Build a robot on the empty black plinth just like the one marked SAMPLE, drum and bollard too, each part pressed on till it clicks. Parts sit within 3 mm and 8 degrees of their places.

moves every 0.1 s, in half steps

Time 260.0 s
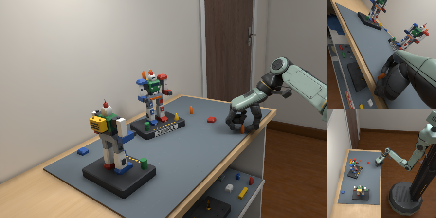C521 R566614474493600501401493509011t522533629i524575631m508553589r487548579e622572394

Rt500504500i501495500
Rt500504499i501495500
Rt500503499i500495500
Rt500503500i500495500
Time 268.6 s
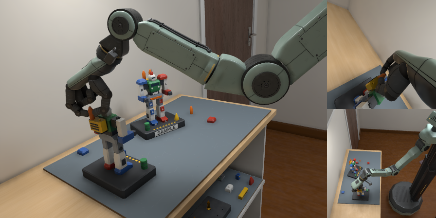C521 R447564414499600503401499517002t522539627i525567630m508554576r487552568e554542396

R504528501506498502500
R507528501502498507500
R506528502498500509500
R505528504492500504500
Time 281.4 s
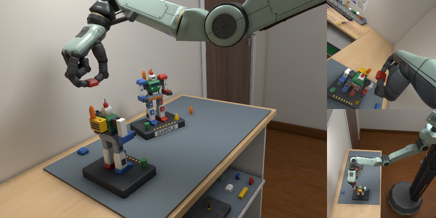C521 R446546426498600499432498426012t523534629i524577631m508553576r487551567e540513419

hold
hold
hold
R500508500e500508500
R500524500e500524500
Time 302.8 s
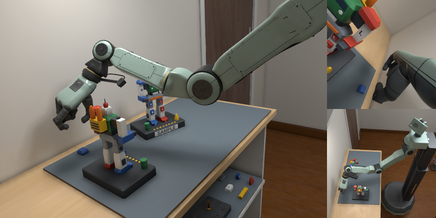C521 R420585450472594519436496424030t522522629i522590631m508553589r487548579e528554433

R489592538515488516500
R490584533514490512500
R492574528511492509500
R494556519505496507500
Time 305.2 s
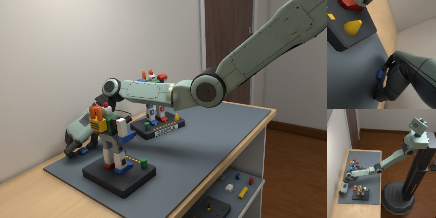C521 R416615459462588528439498421025t522525629i522587631m508553589r487548579e531556434

Rt501504500i501495500
Ri501495500
Rt500503500i501495500
Rt500503500i501495500
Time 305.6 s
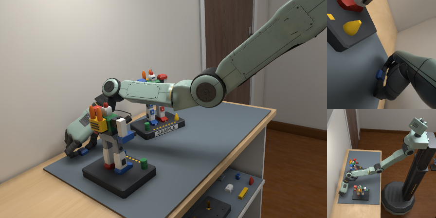C521 R416615459462588527439498421017t523530629i523580631m508553589r487548579e531556434

Ri500495500
Rt499503500i500495500
Rt500500499i500498499
Rt500505498i501494497m500500497r500501498
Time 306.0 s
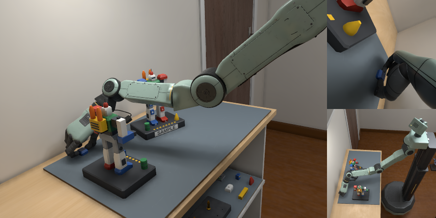C521 R416615459462588527439498421014t522532629i523577631m508553589r487548579e531556434

Rt501509496i502491495m500500496r500500496
Rt501510496i502490495m500500496
Rt501511496i502488495m500500496r500500497
R500502500t500507498i501491497m500500496r500500497
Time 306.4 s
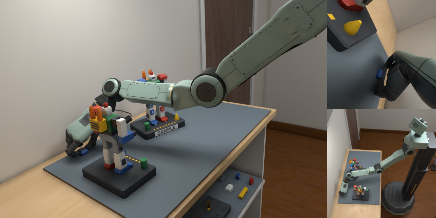C521 R416615459462588527439498421012t522534628i524577630m508553584r487548575e531556434

R500504500t500506498i501492497m500500496r500500497
Rt501507497i502491496m500500496r500501497
Rt501508497i502489496m500500496r500501497
Rt501509496i502488495m500500497r500501497
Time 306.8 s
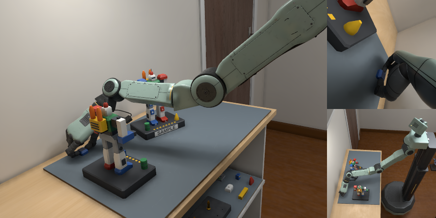C521 R416615459462588527439498421012t523534628i524577631m508553579r487549571e531556434

Rt501510496i502487495m500501497r500501497
R500504500
R500494500r500501498e499488502
R500478500r500502499e499472502
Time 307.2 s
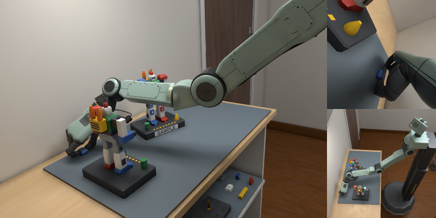C521 R416615459462588527439498421013t523534629i523577631m508554576r487550568e531556434

R499460502t500509496i502489495e499460502
R500448500t500505498i501493497m500500499e500458500
R500444500t500504498i501494497e500458500
R501454498e500458500
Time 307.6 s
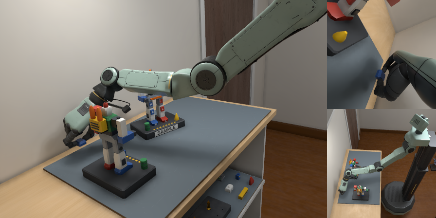C521 R416604459462588528439498421013t523534629i523577631m508554575r487552567e531547434

R500464500e499456502
R500474500e499458502
hold
hold
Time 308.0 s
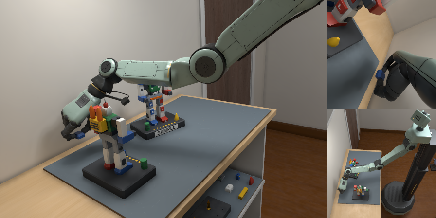C521 R416599459462588527439498421013t523534629i523577631m508554575r487552567e531539434

hold
hold
hold
R500486500
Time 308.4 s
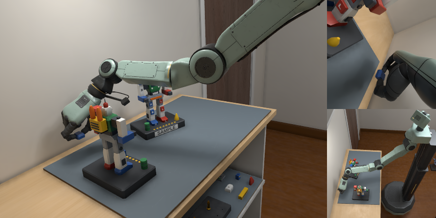C521 R416599459462588527439498421013t523534629i523577631m508554575r487552567e531539434

R500466500
R501434498
R503406497
R510392488500502500500t499505498i501493497m500500501
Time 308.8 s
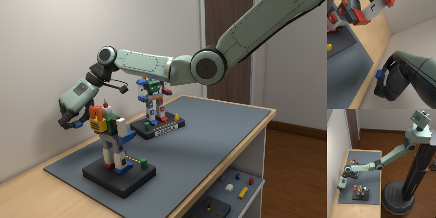C521 R416588459462588528439498421013t523534629i523577631m508554575r487552567e532540434

R522394477t500507497i502491496
R537412463500502497500t500508496i502490495
R547430451500502497500t500509496i502489495
R554442443500504500500t500511495i502488494
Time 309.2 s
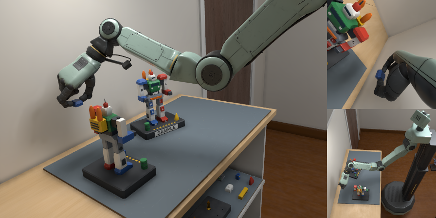C521 R424565451462588528437498422013t523534629i524577631m508554576r487552567e535545430

R563450435
R571454426500502497500
R573454423500502497500
R577454421500504497500
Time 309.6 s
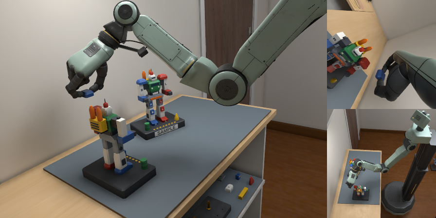C521 R437555438462588530436498423013t523534629i523577631m508554576r487552567e543553422

R579452420
R580458418500502497500
R579484420
R571514426497502497500
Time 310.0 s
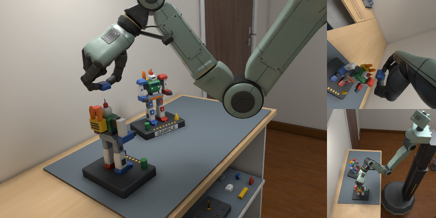C521 R455546421462587531434498425013t523534629i523577631m508554576r487552567e550559414

R547550451
R522572477
R506566492500500497500
R501546498t500507497i502491496m500500499
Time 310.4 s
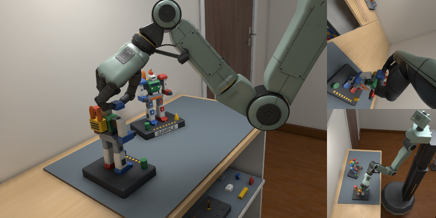C521 R464557412464588530433498426013t523534629i523577631m508554576r487552567e562566409

R501526498500500500500t500506498i502492497
R501512498t500504498i501494498
hold
Ri500494497
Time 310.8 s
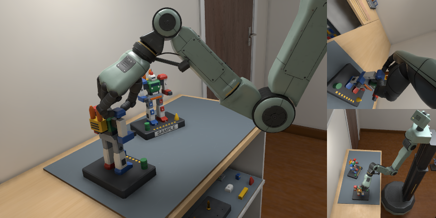C521 R464562412464588531433498426013t523534629i524577631m508554575r487552567e565567408

hold
hold
hold
R500502500500498500500
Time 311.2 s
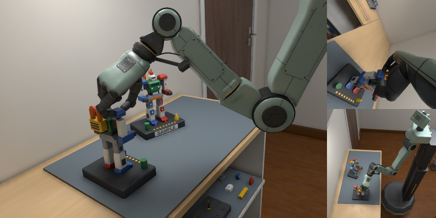C521 R464562412464588531433498426013t523534629i523577631m508554575r487552567e565567408

R499504502501496498500
R500506503
R499504502
R500506500
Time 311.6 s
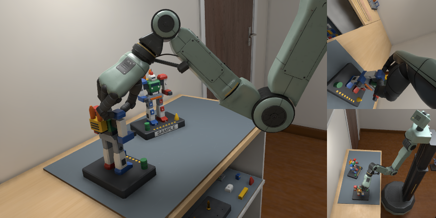C521 R464563412464588530434499424013t523534629i523577631m508554575r487552567e565567408

R500506500
R500508500
R500510500
R500508500
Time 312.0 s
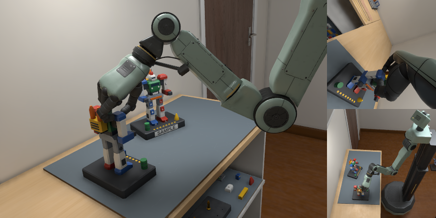C521 R464565412464588530434499424013t523534629i523577631m508554575r487552567e566567408

hold
Rt500505498i502492497m500500501
Rt500506497i502491496
R500504500t500509496i502489495
